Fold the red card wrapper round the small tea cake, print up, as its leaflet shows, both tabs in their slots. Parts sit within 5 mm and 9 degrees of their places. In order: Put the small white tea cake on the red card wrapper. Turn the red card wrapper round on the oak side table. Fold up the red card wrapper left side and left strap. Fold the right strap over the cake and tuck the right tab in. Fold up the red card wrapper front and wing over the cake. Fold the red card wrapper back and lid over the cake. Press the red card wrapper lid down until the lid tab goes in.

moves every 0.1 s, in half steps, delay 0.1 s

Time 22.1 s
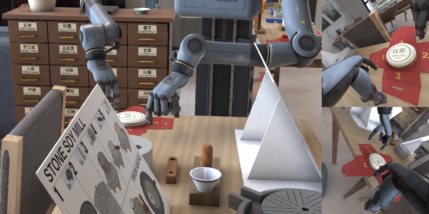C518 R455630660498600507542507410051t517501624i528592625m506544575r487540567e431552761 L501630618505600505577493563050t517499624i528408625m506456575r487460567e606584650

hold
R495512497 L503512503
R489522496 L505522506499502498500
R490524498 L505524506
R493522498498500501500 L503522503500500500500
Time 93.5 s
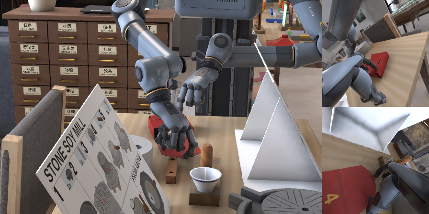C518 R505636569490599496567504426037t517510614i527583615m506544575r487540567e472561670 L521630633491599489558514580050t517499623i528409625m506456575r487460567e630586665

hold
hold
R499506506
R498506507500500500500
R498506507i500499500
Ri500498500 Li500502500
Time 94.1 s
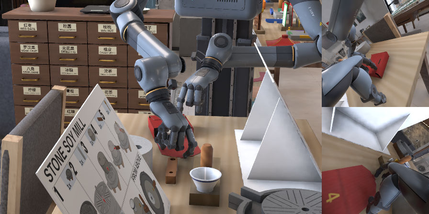C518 R505636570490599495566503425038t517510614i527585615m506544575r487540567e470562671 L521630633491599489558514580050t517499623i528409625m506456575r487460567e630586665

Ri500497500
Ri500496500
Ri500495500
hold
Ri500494500
hold
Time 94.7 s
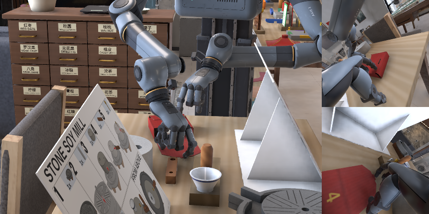C518 R505636570490599495566503425038t517510614i527585615m506544575r487540567e470562671 L521630633491599489558514580050t517499623i528409625m506456575r487460567e630586665

R499506506497500497500
R501508507491498489500i499494499
R501506507491498489500
R499504506492500494500i499494499
Ri499493499
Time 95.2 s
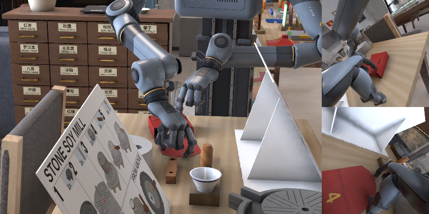C518 R505636570495599489566495425037t517510613i527584615m506544575r487540567e467564674 L521630633491599489558514580050t517499623i528409625m506456575r487460567e630586665

hold
R500506503502498499500
Rt501499501 Li500502500
hold
Ri499493499
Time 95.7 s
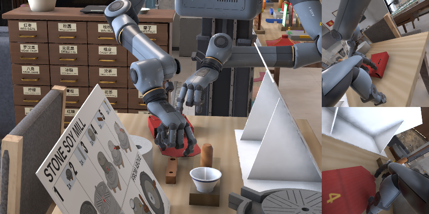C518 R505636570497599488567493426037t517510613i527583615m506544575r487540567e466565675 L521630633491599489558514580050t517499623i528409625m506456575r487460567e630586665

hold
hold
hold
hold
hold
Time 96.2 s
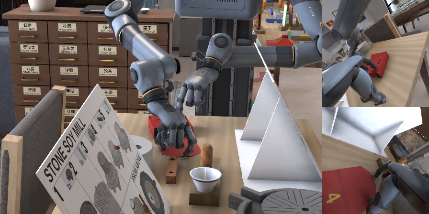C518 R506636570497599488567493426037t517510614i527582615m506544575r487540567e466565675 L521630633491599489558514580050t517499623i528408625m506456575r487460567e630586665

R498508507 Li500501501
R498508510501498502500t501500500
R497508513504498502500
R497508513504500502500i499494498
R498508510507500505500
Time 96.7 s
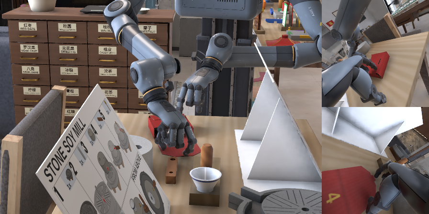C518 R505636571496599488567494426037t518510614i527582615m506544575r487540567e465565675 L521630633491599489559514580050t517499623i528409625m506456575r487460567e630586665

R498508510511500507500
R499506508516502507500t499500500
R498506507524504507500
R498506507524504501500i499495500 Li500501500
R499504506519504498500
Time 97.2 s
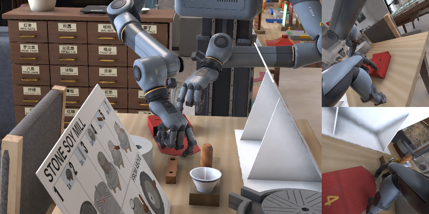C518 R505636572491600500565505425037t517510614i527582614m506544575r487540567e469562672 L521630633491599489559514580050t517499623i528409625m506456575r487460567e630586665

R499504506509502498500
R499502506500500497500i499494500
R501494504494502492500
R503488497490506490500i499494500e470504514
R504492486495510494500
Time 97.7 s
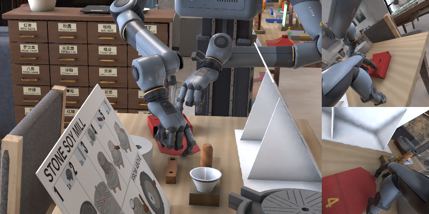C518 R505635573496600504563506423037t517510614i527581615m506544575r487540567e470562671 L521630633491599489559514580050t517499623i528409625m506456575r487460567e630586665

R506500479502512499500i500502501 Li500500499
R506512485507508505500i500505500
R502518496510504510500
R500512500508500506500i500503500
Li500501501
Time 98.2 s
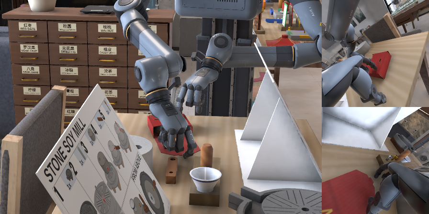C518 R506636570495600507557508418036t517510614i527580615m506544575r487540567e475560668 L521630633491599489559514580050t517499623i528408624m506456575r487460567e630586665

Ri500502501 Li500501501
Ri500502501
R498506501498498501500i500503501
R495502504488490502500
R492500509479484499500
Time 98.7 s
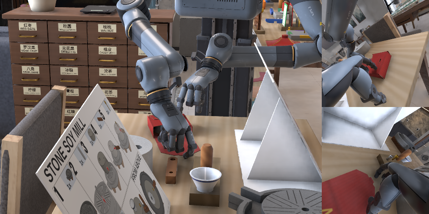C518 R506636570494600507558509419036t517510614i527581615m506544575r487540567e475560668 L521630633491599489559514580050t517499623i528408625m506456575r487460567e630586665

R490502513479484499500
R494506515486488501500i500499500 Li500501501
R497506513492494499500
R499502508496498498500
R498502507496500495500
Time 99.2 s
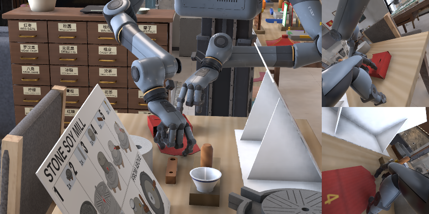C518 R505636572494599491567497426037t516510614i527583615m506544575r487540567e464564675 L521630633491599489558514580050t517499623i528408625m506456575r487460567e630586665

R497502505495500494500t501499500 Li500501500
R498502507496500495500i500499499
R498502507497500497500i500498499
R499502506
R499502506499500498500i500497499
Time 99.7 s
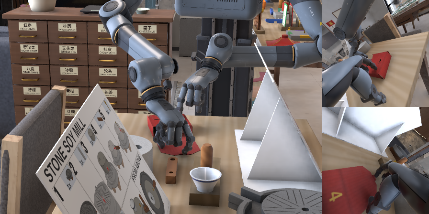C518 R505636574497599487567492426037t517511613i527584615m506544575r487540567e461566678 L521630633491599489559514580050t517499623i528409625m506456575r487460567e630586665

Li500500499
Ri500497500
Rt501499501i500497500
hold
Ri500497500
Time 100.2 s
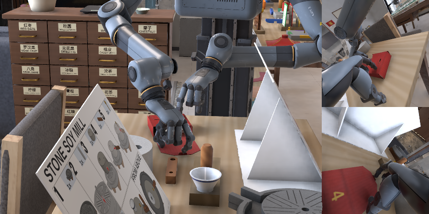C518 R505636574498599486567491426037t517510613i527583615m506544575r487540567e460566679 L521630633491599489559514580050t517499623i528408624m506456575r487460567e630586665

Li500501501
Rt501498500
hold
hold
hold
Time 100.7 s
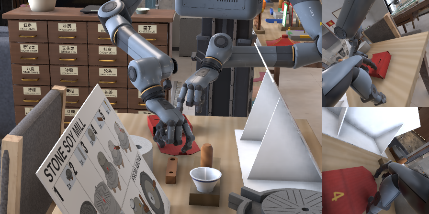C518 R505635575498599486567491426037t517510614i527582615m506544575r487540567e460566679 L521630633491599489559514580050t517499623i528408625m506456575r487460567e630586665

hold
hold
R497504503503500500500i500499500
R498506504505500503500
R498506504506500508500
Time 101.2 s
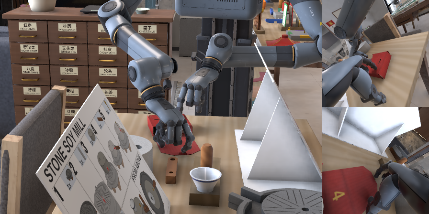C518 R504636575497599488567493426037t518510614i527582615m506544575r487540567e460566679 L521630633491599489559514580050t517499623i528408625m506456575r487460567e630586665

R500506503509500508500t500499500
R498506501516502507500i500499500
R500506500522504505500t499500500
R498508501520506502500t499501500
R498508501514504499500i500499501
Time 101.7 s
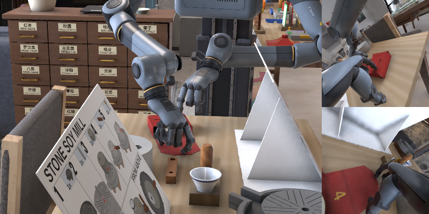C518 R504636576492600501565506424038t517509614i527582614m506544575r487540567e464563674 L522630633491599489558514580050t517499623i528408625m506456575r487460567e630586665

R498508504509502498500 Li500501500
R498506501503502495500
R499498498498504494500
R499490493493508495500i500500501
R505492483495510497500
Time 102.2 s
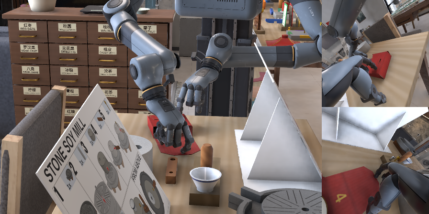C518 R504635575498600503562504421036t517510614i527582615m506544575r487540567e464563674 L521630633491599489558514580050t517499623i528408625m506456575r487460567e630586665

R508500478500512500500
R507510484507508505500i500501500
R503516495511502507500
R500512500508500506500
hold
